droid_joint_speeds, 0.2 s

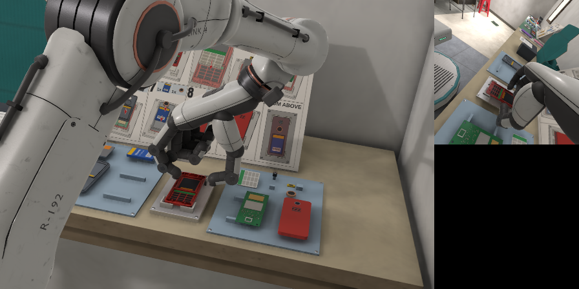R joints 24 31 77 -3 111 -152, 596 -115 30, -5 0 -100, 3 100 0, 28, tips 24 32 154, 24 101 156, 9 62 105, -14 57 94, -30 55 85. Torso joints 321. Base. Camera -205 -249 486, 90 11 -42, 17 -98 10

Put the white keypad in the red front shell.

[0.05, 0.02, -0.20, -0.02, 0.13, -0.09, 0.83, 0.000, 0.021, -0.002, -0.001, -0.013, 0.000, 0.000, 0.001, -0.008, 0.000, 0.000, -0.011, -0.003, 0.000, -0.007, 0.000, 0.000, 0.000, 0.00]
